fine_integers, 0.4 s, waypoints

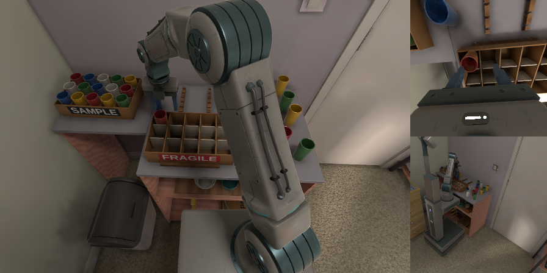R 524 299 140, 1 1 -100, -4 -100 -1, 67. Base. Head 0 54. Camera -4 150 685, 58 0 -81, 0 -100 0
52389,29859,13966,-31327,642,-146,6721,0,0,0,-3,9496

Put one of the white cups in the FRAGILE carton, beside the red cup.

51810,15324,14428,-31331,654,-87,6721,-1,0,0,1,9496
